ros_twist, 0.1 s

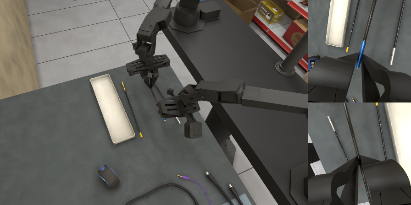R 427 -89 101, 0 21 -98, 100 -4 0, 5. L 432 50 95, 38 -26 -89, -92 4 -40, 7. Camera 632 361 737, -25 -49 -84, -92 39 4

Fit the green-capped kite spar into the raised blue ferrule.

right_twist: {linear: {x: 0.008, y: 0.007, z: -0.002}, angular: {x: 0.00, y: 0.00, z: -0.03}}
right_gripper: {position: 0.000}
left_twist: {linear: {x: 0.011, y: 0.006, z: -0.002}, angular: {x: -0.01, y: -0.51, z: -0.02}}
left_gripper: {position: 0.000}
